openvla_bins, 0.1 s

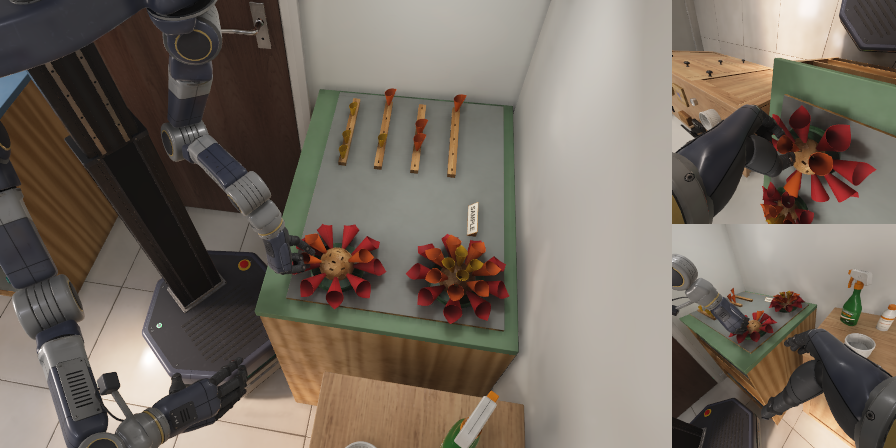R -234 270 909, -1 -17 99, 98 -21 -3, 96, tips 15 -12 123, 21 106 124, 4 106 125, -13 107 122, -28 104 102. L -65 79 1128, 73 18 66, 32 -94 -11, 7, tips 15 -31 124, 16 -62 125, 7 -45 63, -10 -42 56, -22 -41 51. Base. Camera 1066, -5 -56 -83

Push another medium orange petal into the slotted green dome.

128 128 128 128 128 128 255 128 128 128 128 128 128 128 128 128 128 128 128 128 128 128 129 129 129 128 128 128 0 128 128 128 128 128 128 128 128 128 128 128 128 128 128 128 128 128 128
